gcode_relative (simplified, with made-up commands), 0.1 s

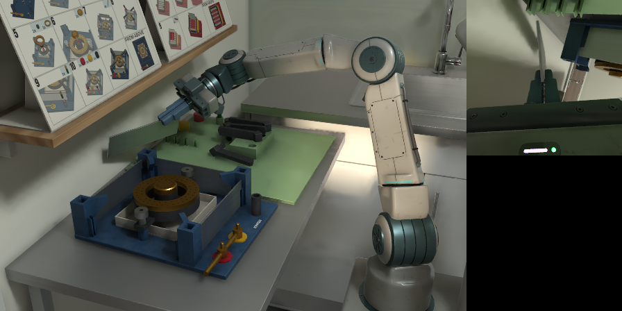R 630 -31 132, 53 75 -39, -84 42 -34, 2. Base. Camera 57 1060 623, 31 -84 -43, -94 -34 -1

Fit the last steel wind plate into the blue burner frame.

G91 G1 X-9.0 Y14.8 Z8.5 A0.5 B0.9 C-3.6 S0.0
